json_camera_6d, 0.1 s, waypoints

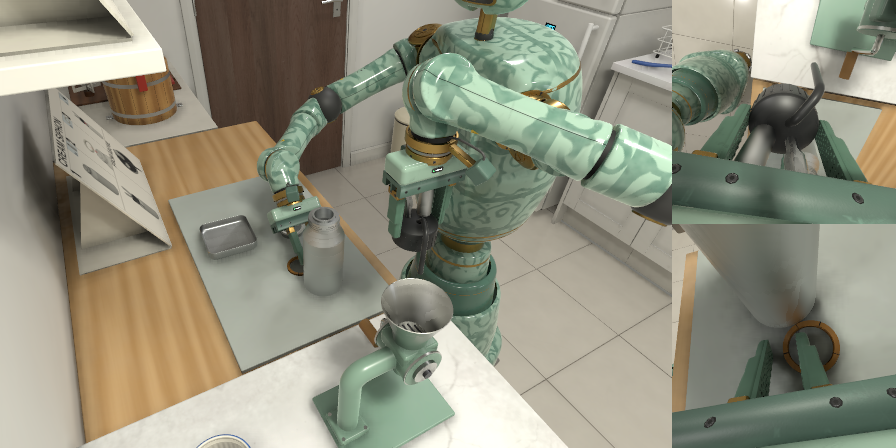R -56 71 969, 34 94 -3, -87 30 -40, 26. L 123 -4 682, -2 77 63, -90 26 -35, 68. Base. Camera 694, 3 -78 -63
{"right": {"position": [-0.056, 0.071, 0.969], "rotation": [0.368, -0.158, -0.916, -0.866, 0.301, -0.399], "gripper": 0.026}, "left": {"position": [0.123, -0.004, 0.682], "rotation": [0.442, 0.574, -0.689, -0.897, 0.264, -0.355], "gripper": 0.068}, "base": [0.000, 0.000, 0.000]}

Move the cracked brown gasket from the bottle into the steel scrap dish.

{"right": {"position": [-0.056, 0.071, 0.969], "rotation": [0.369, -0.152, -0.917, -0.868, 0.295, -0.398], "gripper": 0.000}, "left": {"position": [0.124, -0.004, 0.681], "rotation": [0.445, 0.572, -0.689, -0.895, 0.267, -0.357], "gripper": 0.058}, "base": [0.000, 0.001, -0.001]}
